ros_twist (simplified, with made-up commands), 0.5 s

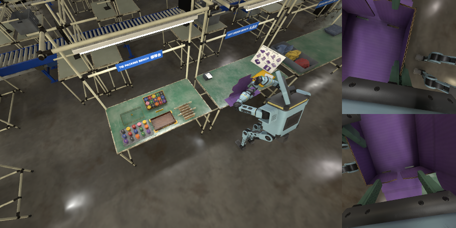R 532 -123 891, 3 7 -100, 100 2 3, 91. L 449 -18 840, 1 -38 -93, -100 -2 0, 3. Base. Camera -235 1539 2548, 48 -20 -85, -43 -90 -4

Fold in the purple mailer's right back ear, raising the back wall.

right_twist: {linear: {x: -0.013, y: 0.003, z: -0.007}, angular: {x: 0.00, y: -0.01, z: 0.00}}
right_gripper: {position: 0.075}
left_twist: {linear: {x: -0.001, y: 0.015, z: 0.021}, angular: {x: 0.02, y: 0.00, z: -0.02}}
left_gripper: {position: 0.025}
cmd_vel: {linear: {x: 0.000, y: 0.000}, angular: {z: 0.000}}
